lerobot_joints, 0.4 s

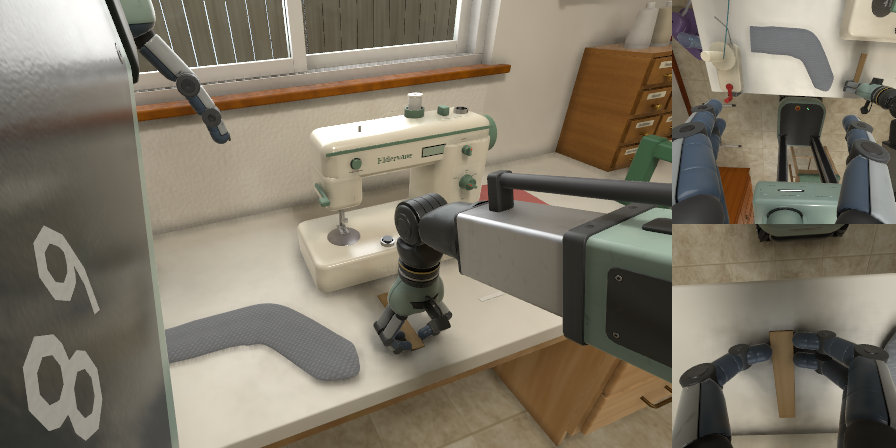R joints -7 73 100 0 -73 -83, 543 -106 -1, 0 0 -100, 0 100 0, 19, tips 0 -20 130, 12 16 131, -12 16 131. L joints 3 115 156 0 -115 87, 572 201 393, 0 0 -100, 0 -100 0, 126, tips 0 75 145, 12 -74 147, -12 -74 147. Torso joints 646. Camera 194 121 494, 81 -25 -53, -32 -95 -6
{"right_j1.pos": -7.4, "right_j2.pos": 73.0, "right_j3.pos": 99.9, "right_j4.pos": -0.1, "right_j5.pos": -72.9, "right_j6.pos": -82.7, "right_grip.pos": 15, "right_thumb_x.pos": 0.0, "right_thumb_y.pos": -20.3, "right_thumb_z.pos": 129.7, "right_index_x.pos": 11.5, "right_index_y.pos": 16.1, "right_index_z.pos": 130.7, "right_middle_x.pos": -11.5, "right_middle_y.pos": 16.2, "right_middle_z.pos": 130.8, "left_j1.pos": 3.3, "left_j2.pos": 114.8, "left_j3.pos": 155.9, "left_j4.pos": 0.0, "left_j5.pos": -114.8, "left_j6.pos": 86.7, "left_grip.pos": 100, "left_thumb_x.pos": 0.0, "left_thumb_y.pos": 75.2, "left_thumb_z.pos": 145.4, "left_index_x.pos": 11.5, "left_index_y.pos": -74.1, "left_index_z.pos": 146.5, "left_middle_x.pos": -11.5, "left_middle_y.pos": -74.1, "left_middle_z.pos": 146.5, "t1.pos": 646.3}

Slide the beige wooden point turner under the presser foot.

{"right_j1.pos": -7.3, "right_j2.pos": 73.0, "right_j3.pos": 100.0, "right_j4.pos": -0.1, "right_j5.pos": -73.0, "right_j6.pos": -82.7, "right_grip.pos": 3, "right_thumb_x.pos": 0.0, "right_thumb_y.pos": -17.6, "right_thumb_z.pos": 127.9, "right_index_x.pos": 11.5, "right_index_y.pos": 13.6, "right_index_z.pos": 129.1, "right_middle_x.pos": -11.5, "right_middle_y.pos": 13.6, "right_middle_z.pos": 129.1, "left_j1.pos": 3.3, "left_j2.pos": 114.8, "left_j3.pos": 156.1, "left_j4.pos": 0.0, "left_j5.pos": -114.8, "left_j6.pos": 86.7, "left_grip.pos": 100, "left_thumb_x.pos": 0.0, "left_thumb_y.pos": 75.2, "left_thumb_z.pos": 145.4, "left_index_x.pos": 11.5, "left_index_y.pos": -74.1, "left_index_z.pos": 146.5, "left_middle_x.pos": -11.5, "left_middle_y.pos": -74.1, "left_middle_z.pos": 146.5, "t1.pos": 646.1}
